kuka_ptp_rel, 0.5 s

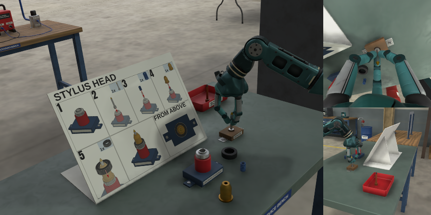R joints -19 25 91 10 -78 167, 540 181 919, 0 0 -100, -83 -56 0, 5, tips 0 -10 153, 10 6 153, -9 5 154. Torso joints 724. Camera -39 997 1448, 67 -60 -43, -69 -71 -8

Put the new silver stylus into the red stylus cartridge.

PTP_REL {A1 -1.85, A2 5.21, A3 7.28, A4 -0.28, A5 -12.14, A6 2.07}
GRIP(0.0)
SET_thumb({thumb_x 0.0, thumb_y 10.5, thumb_z -5.7})
SET_index({index_x -11.5, index_y -6.9, index_z -9.0})
SET_middle({middle_x 12.6, middle_y -7.4, middle_z -9.4})
